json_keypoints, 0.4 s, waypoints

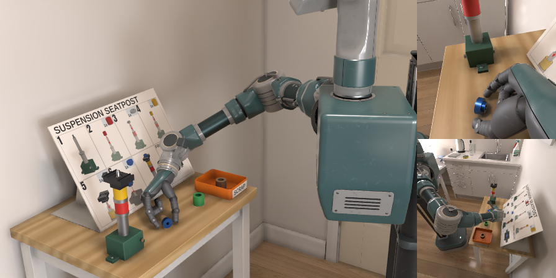R 488 -197 777, -43 51 -75, 77 64 -1, 23, tips 15 21 125, 16 73 125, 6 44 68, -10 41 59, -22 40 54. Base. Camera 137 979 1469, 18 -92 -36, -98 -18 -3
{"arm": {"points": [539.1, -257.8, 866.7, 471.2, -210.7, 777.1, 504.1, -183.4, 776.7], "thumb": [15.2, 20.9, 124.6], "index": [15.6, 73.0, 125.5], "middle": [6.4, 44.2, 68.0], "ring": [-10.3, 41.4, 59.3], "little": [-22.0, 40.3, 53.8]}, "base": [0.0, 0.0, 0.000]}

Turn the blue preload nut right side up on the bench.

{"arm": {"points": [529.7, -245.9, 878.8, 469.5, -210.7, 778.6, 504.4, -181.7, 778.0], "thumb": [15.2, 18.5, 124.6], "index": [15.1, 75.1, 125.5], "middle": [6.4, 43.6, 73.3], "ring": [-10.0, 40.7, 64.6], "little": [-21.0, 39.3, 58.8]}}
